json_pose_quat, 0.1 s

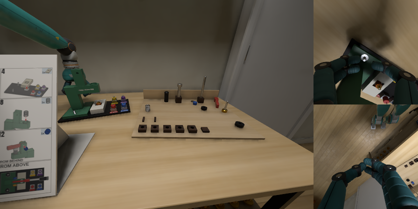R 332 -272 336, 0 1 -100, 0 100 1, 0, tips 0 -7 145, 12 3 146, -12 3 146. L 351 685 59, -3 -1 -100, 100 -9 -3, 22, tips 0 20 130, 12 -19 131, -12 -20 131. Base. Head 37 26. Camera 181 55 267, 72 54 -44, 60 -80 0
{"right": {"position": [0.332, -0.272, 0.336], "rotation": [0.000, -0.001, 1.000, 0.003], "gripper": 0.000, "thumb": [0.000, -0.007, 0.145], "index": [0.012, 0.003, 0.146], "middle": [-0.012, 0.003, 0.146]}, "left": {"position": [0.351, 0.685, 0.059], "rotation": [0.008, -0.739, -0.674, 0.014], "gripper": 0.022, "thumb": [0.000, 0.020, 0.130], "index": [0.012, -0.019, 0.131], "middle": [-0.012, -0.020, 0.131]}, "base": [0.000, 0.000, 0.000], "head": [0.644, 0.454]}

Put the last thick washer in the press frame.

{"right": {"thumb": [0.000, -0.006, 0.145], "index": [0.012, 0.002, 0.146], "middle": [-0.012, 0.002, 0.146]}, "left": {"position": [0.366, 0.707, 0.075], "rotation": [0.009, -0.739, -0.674, 0.015]}}
